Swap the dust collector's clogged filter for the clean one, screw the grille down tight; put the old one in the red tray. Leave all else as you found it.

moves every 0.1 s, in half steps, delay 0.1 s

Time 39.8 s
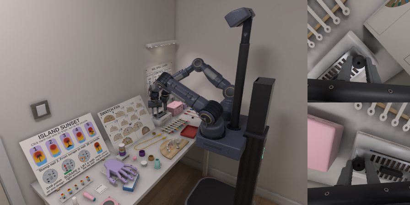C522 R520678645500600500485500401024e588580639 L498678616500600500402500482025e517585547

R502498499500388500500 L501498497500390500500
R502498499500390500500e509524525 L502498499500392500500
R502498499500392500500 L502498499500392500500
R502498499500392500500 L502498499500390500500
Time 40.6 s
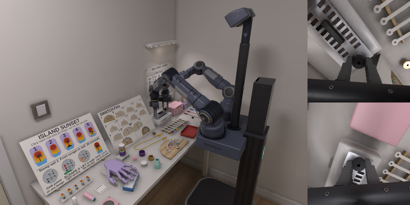C522 R521678645500600499599500489024e593588648 L498678616500600500521500402025e526579553

hold
R502494499500500500500
L502498499
hold
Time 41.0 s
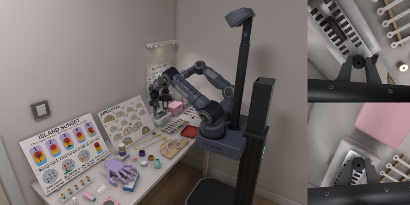C522 R521676645500600500600500494024e593587648 L498676616500600500525500403025e526578553

hold
hold
R502486499 L501484497
R503474501500504500500 L502472490500504500500
R512464508500524500500 L504480459500520500500
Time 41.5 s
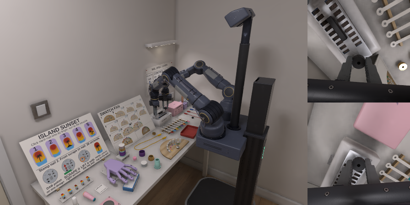C522 R521675645500600500600500493024e593587648 L498674616500600500525500403025e526577553

R522462521500548500500e523480503 L503494422500538500500
R532474534500568500500e529480507 L505508393500554500500
R539492539500582500500e527482506 L506518381500560500500
R541498543502590499500e526480504 L506522375500564500500
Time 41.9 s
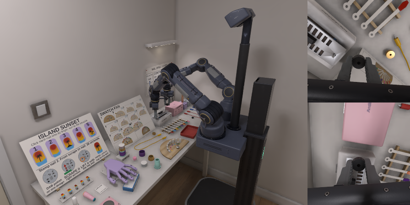C522 R526669651500600500589500454024e598582648 L499674598500600500493500400025e524570541

R541498543502588499500 L507522377499562498500
R542498545500588500500 L506522375500564500500
R541500543500588500500 L504526382498560501500
R540502541500584500500 L506546410498546501500
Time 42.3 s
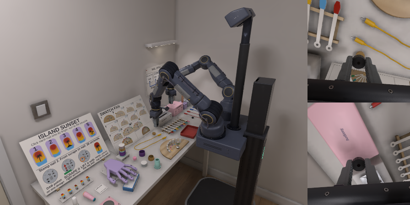C522 R535669661500600500540500408024e604577649 L500680571500600501447501415025e521564522

R536508537500572500500 L505566443500530500500
R524522524500548500500 L502570471499516498500
R510532507500518500500 L500556491e473538518
R503530501500506500500 L502540499e481528517
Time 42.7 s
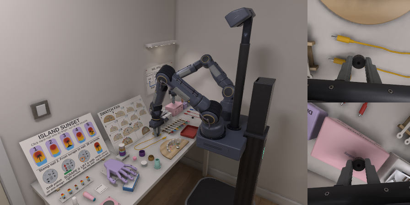C522 R541672668500600500496500400024e607575649 L501693560501600500431501427025e516568518

R502518499 L502522499e490516513
R502508499 L502510499e495508509
R502502499500500500520 L502502499501500502519e497504503
hold
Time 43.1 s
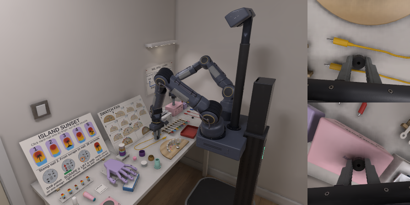C522 R541676668500600500495500400024e606577650 L501698560500600500432500427025e514572521

hold
hold
hold
hold
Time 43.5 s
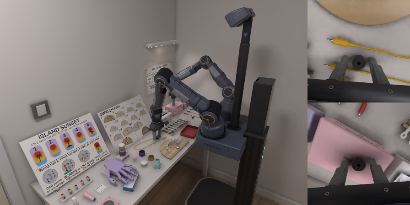C522 R541676668500600500495500400044e606577650 L501698560500600500432500427044e514572521

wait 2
R501486497
R499474494501500502526
R482470475505510506500
R461474452509522511500
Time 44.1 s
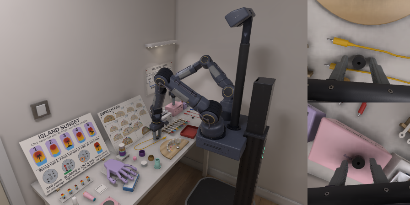C522 R541674668500600500495500400044e607576649 L501698560500600500432500427044e514572521

R439482426512532517500e472476462
R430492415512538521500e460478454
R424496409509542525500
R424496409508542527500
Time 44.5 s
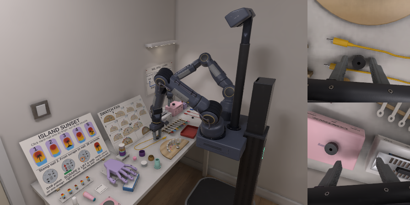C522 R528670653489599509472506404070e601570641 L501698560500600500432500427044e514572521

R428498412508538527500
R433504418507536525500
R455522443504526518500
R478538470500514511500
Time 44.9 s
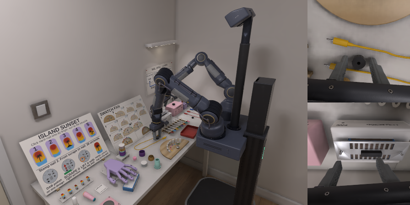C522 R512670634474595520445502417070e589566624 L501698560500600500432500427044e514572521

R494538492
R499530498
R502514499
R504502500501500502460
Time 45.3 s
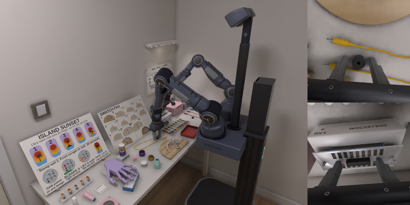C522 R509678630471593522440500420070e583569619 L501698560500600500432500427044e514572521

R503498501500500500460
R502498499500500500460
hold
R502498499500500500460
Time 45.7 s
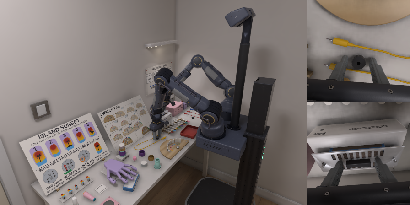C522 R509679630471593522440500420057e582569619 L501698560500600500432500427044e514572521

R502498499500500500490
R503498501500500500490
R503498501500500500490
hold
R502498499
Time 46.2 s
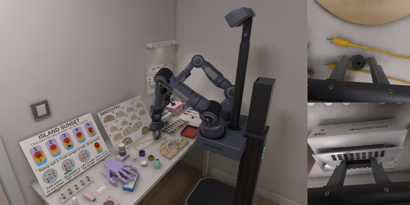C522 R509679630471593522440500420049e582569619 L501698560500600500432500427044e514572521

hold
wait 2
R502486499 L502484499
R504472500 L503464501
R519458504 L503436507500504500500
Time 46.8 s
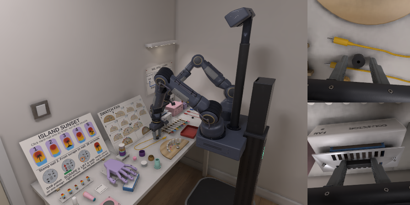C522 R509677630471593522440500420049e583569619 L501695560500600501432500427044e514571520

R538450512 L504414520502512499526
R571460521e561460519 L509414551506530495500
R597474531e575458521 L512424582510550493500
R608482535e578458518 L515452607515564494500
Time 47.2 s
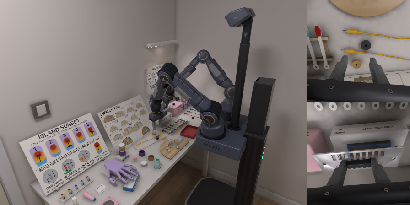C522 R520668634471593522440500420049e592561621 L502678568502600504421504439047e519564514

R610482536e581460514 L517476626519574494500
R609482535e582466512 L517490628523576497500
R611482534 L518492630525576498500
R611482534 L520492629527576501500
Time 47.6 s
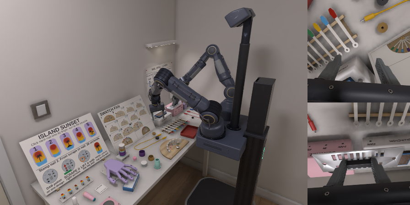C522 R544665642471593522440500420049e611552624 L505673595511598515401512492070e514572520

R607482534 L518494625528574503500
R596484529 L517494617527568506500
R584486526 L514494605527560506500
R558490518 L511494574520542506500
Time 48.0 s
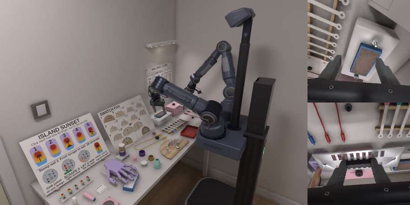C522 R566661649471593522440500420049e630547624 L509672621520595525411507545070e508587533

R537492510 L507496545513526505500
R517496503 L503498521508512503500
hold
hold
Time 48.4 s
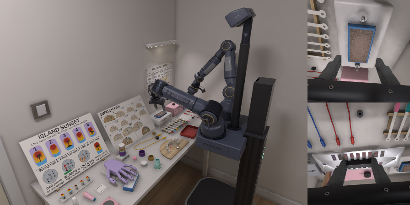C522 R572660652471593522440500420049e638546623 L510671631522593529420500560070e508593539

L501498497500500500500
hold
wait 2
L501508497
L501522497
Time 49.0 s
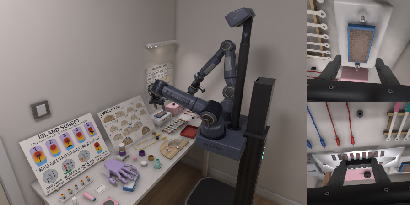C522 R572660652471593522440500420049e638546623 L509671630522593529420500560070e508593539

L502538499
L502544499e492532506
L501538497
L499526498
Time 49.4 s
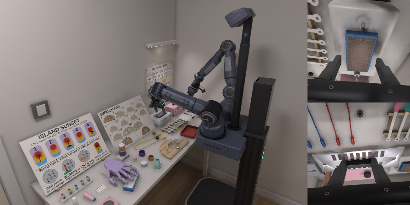C522 R572660652471593522440500420049e638546623 L510680630522593529420500561070e507598540

L501512497
L501502497500500500477
hold
hold
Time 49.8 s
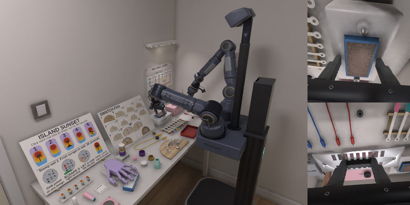C522 R572660652471593522440500420049e638546623 L510682630522593529420500561069e507600541

hold
hold
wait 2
L501498497501500502490
hold
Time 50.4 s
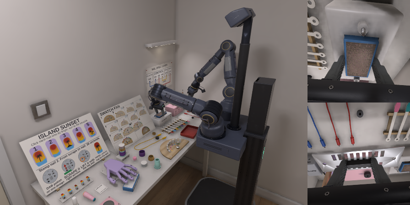C522 R572660652471593522440500420049e638546623 L510682630522593529420500561055e507600541

L500500500500500500500
L500500500
hold
hold
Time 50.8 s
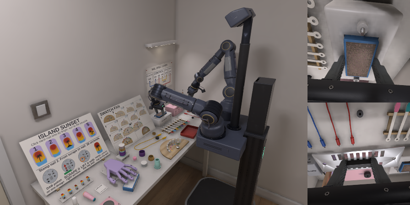C522 R572660652471593522440500420049e638546623 L509682631522593529420500561055e507600541

L501484497
L502468495
L512444484
L527434468500498500500
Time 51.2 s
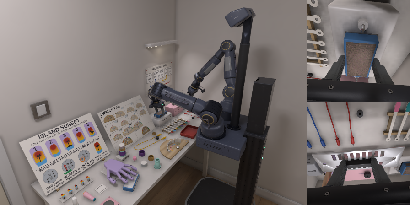C522 R572660652471593522440500420049e638546623 L510678630522593529420500560055e507598540

L549450439500496500500
L568480411499496498500
L576494401499496498500
L576498401500496500500e514446433
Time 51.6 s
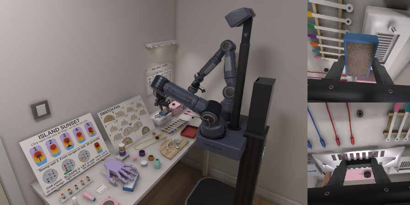C522 R572660651471593522440500420049e638546623 L521670615521593530419500558055e508584528

R502498499 L577500398500496500500
L578500400499496498500
L579498402499496498500
L580500399499496498500
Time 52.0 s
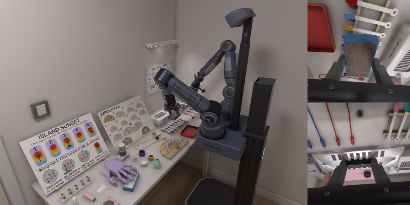C522 R572660652471593522440500420049e638546623 L538670594520593531417500555055e513571515

L576500401500496500500
L573504404500496500500
L561524420
L544544446497498499500
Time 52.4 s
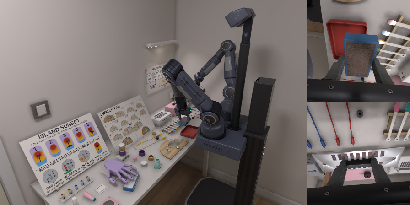C522 R572660651471593522440500420049e638546623 L554671573519593532415499552055e525558506

L526546471
L509534490500500500500
L503518497
hold
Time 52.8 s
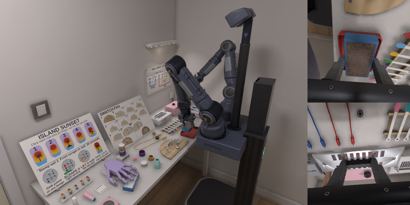C522 R572660652471593522440500420049e638546623 L559680567519593531415500552055e530555517

hold
hold
hold
L507506510
L517514523
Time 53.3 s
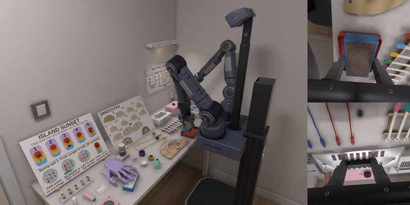C522 R572660652471593522440500420049e638546623 L559680567519593531414500552055e531555519

L528522538
L532528547
L527538541
L513546520
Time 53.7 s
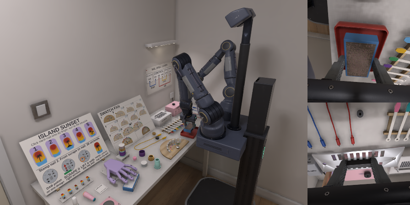C522 R572660652471593522440500420049e638546623 L564685575519593531415500552055e542554539

L502544505
L499530498
L498516496
hold
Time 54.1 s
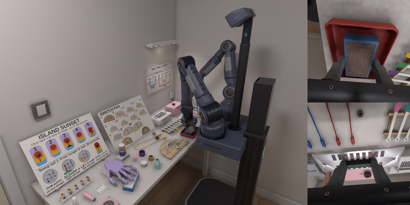C522 R572660652471593522440500420049e638546623 L565693578519593531414500552055e550561556

L501502497500500500511
hold
hold
hold
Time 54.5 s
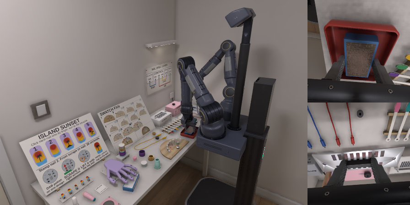C522 R572660652471593522440500420049e638546623 L565694578519593531414500552059e550561556

hold
hold
hold
hold
L501484497
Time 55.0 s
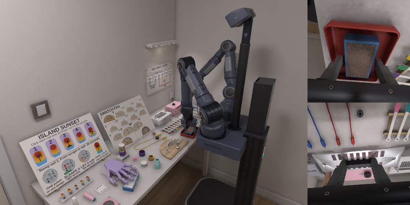C522 R572660652471593522440500420049e638546623 L565694578519593531415500552066e550562557

L501466497
L501450497500498500500
L500438496499498498500
L495434494499496498503
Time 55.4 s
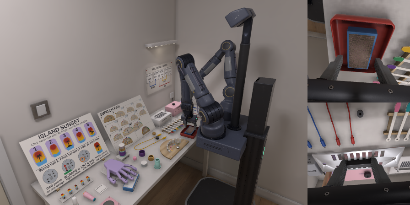C522 R572660652471593522440500420049e638546623 L566686578519593531414500551066e547556547

L479430483499486498500e421492356
L471430474498478495500e456492362
L467432464494474492500e486486366
L450444446491458484500e510486369
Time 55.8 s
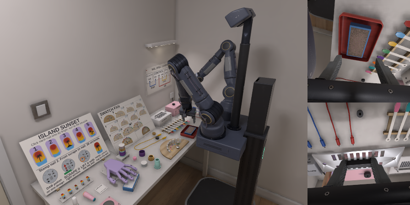C522 R572660652471593522440500420049e638546623 L560671574518593532409503540069e533553517

L428458427489440481500
L415478417488432479500
L408490412488428477500
L410498411488428477500
